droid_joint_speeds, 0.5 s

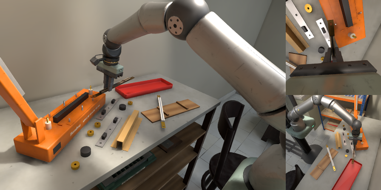R joints -18 55 -28 66 25 60 -114, 718 41 108, 9 -1 -100, 97 24 9, 13. Torso joints 546. Base. Camera 107 484 465, 59 -67 -45, -70 -71 13

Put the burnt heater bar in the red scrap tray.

[0.37, 0.10, 0.04, -0.13, 0.05, -0.08, -0.04, 1.00, 0.000, 0.000, 0.000, 0.000]
